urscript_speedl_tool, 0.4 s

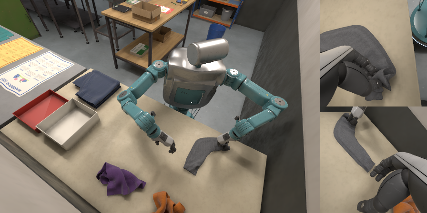R 77 752 321, 0 100 0, 92 0 -40, 60, tips 15 9 125, 21 84 126, 4 84 125. L 472 855 400, 46 88 6, 88 -47 10, 0, tips 14 -41 123, 21 -56 124, 4 -56 124. Base. Camera 1684, 6 79 61, 100 -7 0

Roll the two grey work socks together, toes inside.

speedl(in_tool([0.000, 0.000, 0.000, 0.00, 0.00, 0.00]), a=5) # right
rq_move(95) # right
set_thumb([0.000, 0.000, 0.000]) # right
set_index([0.000, 0.000, 0.000]) # right
set_middle([0.000, 0.000, 0.000]) # right
speedl(in_tool([0.002, -0.007, -0.020, -0.59, -0.01, -0.01]), a=5) # left
rq_move(255) # left
set_thumb([0.000, 0.000, 0.000]) # left
set_index([0.000, 0.000, 0.000]) # left
set_middle([0.000, 0.000, 0.000]) # left
set_base([0.000, 0.000, 0.000])
